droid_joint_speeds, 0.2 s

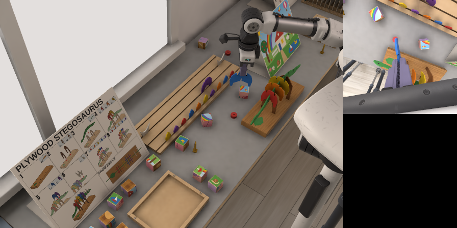R joints 71 109 -68 118 117 -99 3, 618 -39 227, 1 1 -100, 77 -64 0, 3. Torso joints 529. Base. Camera -103 800 1232, 53 -38 -75, -59 -81 -1

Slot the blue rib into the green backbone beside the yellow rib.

[0.64, 0.03, 0.19, -0.03, 0.12, -0.18, 0.19, 1.00, 0.003, 0.000, 0.000, 0.00]
